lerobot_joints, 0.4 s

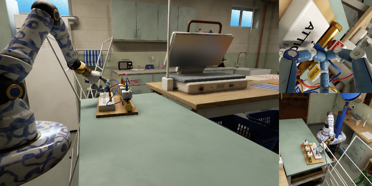R joints -52 32 17 106 -86 48 120, 447 440 101, 78 12 -62, 61 12 78, 1, tips 0 -9 129, 9 2 133, -8 2 133. Torso joints 495. Base. Camera 302 -601 298, 32 92 -23, 94 -33 -1
{"j1.pos": -51.8, "j2.pos": 31.6, "j3.pos": 16.6, "j4.pos": 105.8, "j5.pos": -86.5, "j6.pos": 48.2, "j7.pos": 119.9, "grip.pos": 1, "thumb_x.pos": 0.0, "thumb_y.pos": -8.6, "thumb_z.pos": 129.4, "index_x.pos": 8.6, "index_y.pos": 2.4, "index_z.pos": 132.5, "middle_x.pos": -8.4, "middle_y.pos": 1.8, "middle_z.pos": 132.7, "t1.pos": 494.9, "forward.pos": 0.0, "left.pos": 0.0, "turn_left.pos": 0.0}

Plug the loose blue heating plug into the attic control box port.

{"j1.pos": -51.9, "j2.pos": 31.8, "j3.pos": 16.4, "j4.pos": 106.3, "j5.pos": -87.2, "j6.pos": 48.1, "j7.pos": 120.9, "grip.pos": 0, "thumb_x.pos": 0.0, "thumb_y.pos": -5.6, "thumb_z.pos": 127.6, "index_x.pos": -2.4, "index_y.pos": -1.3, "index_z.pos": 124.5, "middle_x.pos": 4.1, "middle_y.pos": -2.2, "middle_z.pos": 123.4, "t1.pos": 494.9, "forward.pos": 0.0, "left.pos": 0.0, "turn_left.pos": 0.0}
